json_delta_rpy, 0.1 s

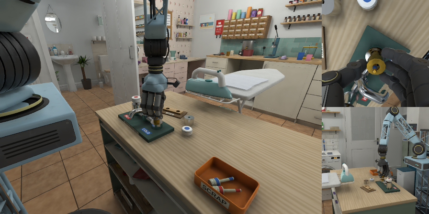R 506 21 98, 0 0 -100, -91 -42 0, 35, tips 0 -29 176, 30 21 177, 0 29 179, -30 21 177. Camera 129 -455 386, 59 70 -40, 76 -65 -1

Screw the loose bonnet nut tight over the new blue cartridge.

{"arm": {"position": {"x": 0.2, "y": 0.1, "z": -2.5}, "grip": 0.13}}
